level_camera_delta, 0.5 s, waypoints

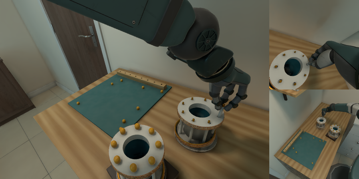R 197 264 272, 4 100 3, 97 -5 22, 0, tips 15 39 124, 22 50 125, 4 55 125. Base. Camera 425, -7 57 82, 99 13 0

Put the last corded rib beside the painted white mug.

R500469500t500501499i499500500m500500499 B500500500
